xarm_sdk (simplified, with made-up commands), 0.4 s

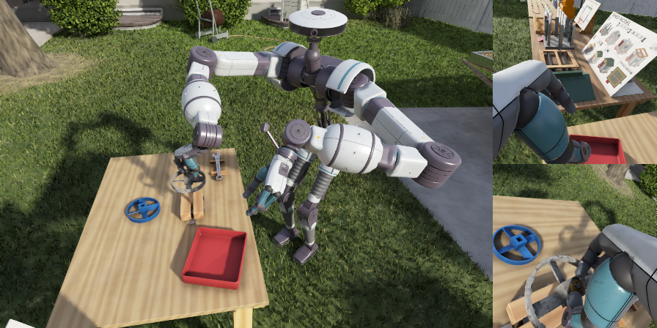R 780 3 1058, 1 0 -100, 14 -99 0, 13, tips 24 35 134, 26 82 135, 9 54 92. L 759 362 1167, 55 -34 -77, -52 -86 1, 34, tips 21 -20 153, 22 -95 154, 8 -54 93. Base. Camera 1174 859 1786, -51 -63 -59, -78 62 1
right.set_servo_cartesian([780.2, 3.5, 1057.8, -179.9, -0.4, 8.0])
right.set_gripper_position(93)
right.move_thumb(24.2, 34.5, 133.5)
right.move_index(25.9, 82.2, 135.4)
right.move_middle(8.5, 53.9, 92.4)
left.set_servo_cartesian([759.1, 361.7, 1167.1, 179.4, -40.0, -30.6])
left.set_gripper_position(242)
left.move_thumb(21.4, -20.3, 153.3)
left.move_index(21.8, -94.7, 154.5)
left.move_middle(8.5, -54.4, 93.4)
base.move(0.0, 0.0, 0.0)

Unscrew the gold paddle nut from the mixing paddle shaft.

right.set_servo_cartesian([778.4, 3.0, 1058.7, -180.1, -0.3, 11.6])
right.set_gripper_position(65)
right.move_thumb(24.2, 38.5, 133.5)
right.move_index(25.9, 77.2, 135.4)
right.move_middle(8.5, 54.6, 91.7)
left.set_servo_cartesian([758.1, 360.9, 1168.0, 179.4, -40.0, -30.7])
left.move_thumb(21.7, -20.1, 153.3)
left.move_index(21.6, -95.0, 154.5)
left.move_middle(8.5, -54.4, 93.8)
base.move(-0.1, 0.0, 0.0)
